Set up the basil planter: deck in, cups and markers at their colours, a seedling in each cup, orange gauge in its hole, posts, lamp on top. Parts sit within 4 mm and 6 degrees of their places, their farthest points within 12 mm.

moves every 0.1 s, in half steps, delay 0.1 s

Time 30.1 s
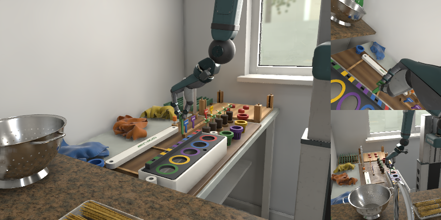C515 R508557456493600499417495555000t515539624i521552626m504555625e556420432

B558500500
B553500500
B547500500
B540500500
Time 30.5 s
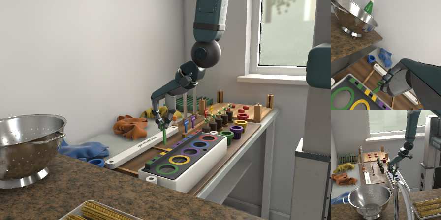C515 R494557435493600500417495555000t515539624i521552626m504555625e543420412

B532500500
B525500500
B517500500
B509500500
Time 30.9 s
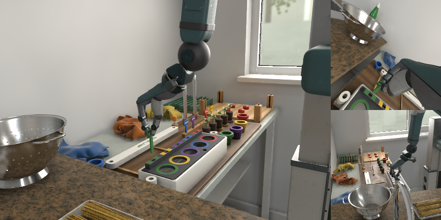C515 R486557422493600500417495555000t515539624i521552626m504555625e535420399

hold
hold
hold
hold
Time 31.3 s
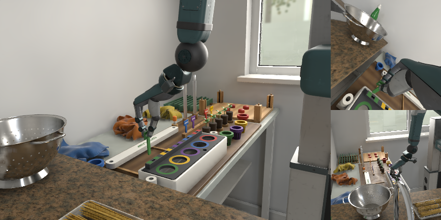C515 R485557421493600499417495555000t515539624i521552626m504555625e533420398

hold
hold
hold
R507508505496506502500
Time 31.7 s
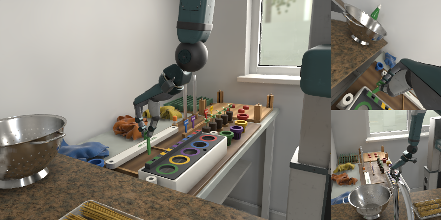C515 R485557421493600499417495555000t515539624i521552626m504555625e533420398

R514516511495512503500
R518518514494514505500
R515514513495512504500
R509512509496508502500
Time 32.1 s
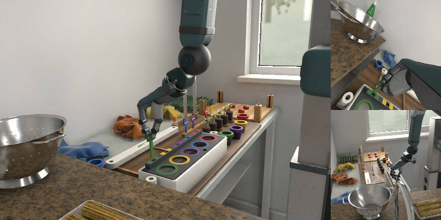C515 R487559422491600497421495561000t515539624i521552626m504555625e533422400

R501510506
hold
R499502503
hold
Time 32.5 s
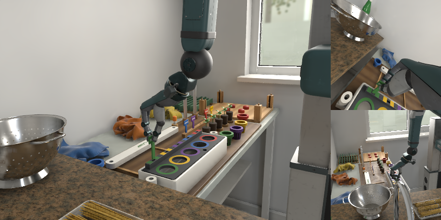C515 R488561424490599496423495563000t515539624i521552626m504555625e532424401

hold
R499502503
R499504503
R499506503
R499506503
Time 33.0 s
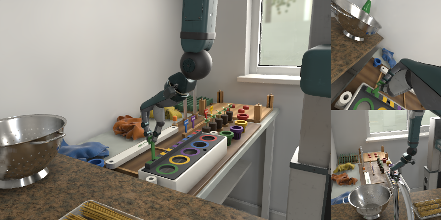C515 R488562424490599496423495564000t515539624i521552626m504555625e532425402

hold
hold
hold
R500506500
R501514497
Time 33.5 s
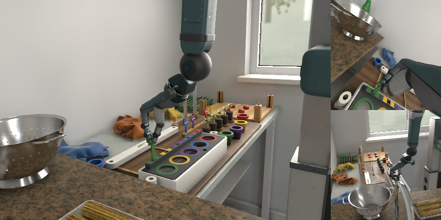C515 R488563424490599496423495564000t515539624i521552626m504555625e531425402

R501518497
R501516497
R499508498
hold
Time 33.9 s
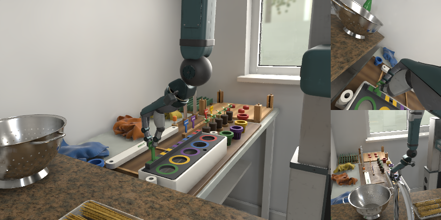C515 R488566424490599496423495564000t515539624i521552626m504555625e530428403

R500500500
hold
Rt501510497i499493498m500497499
Rt500503499i500498499m500499499
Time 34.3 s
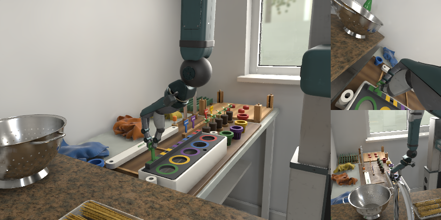C515 R488566424490599496423495563000t515539624i521552626m504555625e529428403

Rt500499500i500501500m500501500
Rt500497500i500503500m500503500
Rt500495500i500505500m500505500
Rt501493500i500510500m500507501
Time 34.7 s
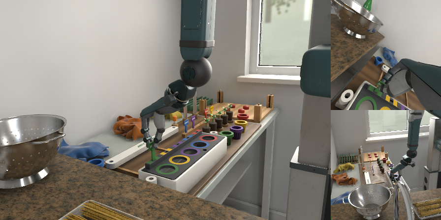C515 R488566424490599496423495563003t515537624i521554626m504556625e529428403

Rt501496500i500507499m500504500
hold
hold
hold
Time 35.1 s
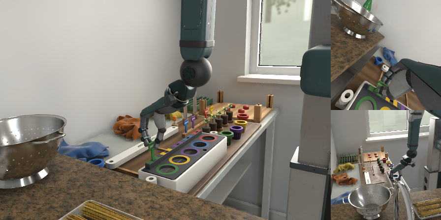C515 R488566424490599496423495563015t515532624i521562625m504562625e529428403

R500496500
R500480500
R499464503t500499500m500501500
R490460516502498499500
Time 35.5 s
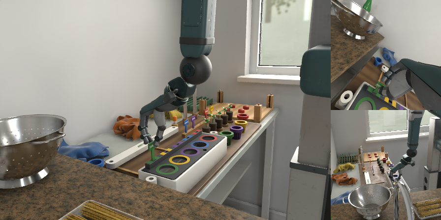C515 R488563424490599496423495563015t515532624i521562625m504562625e530427403

R477470535505496496500
R465502552505494493500
R458534565506494490500
R455550568506494490500
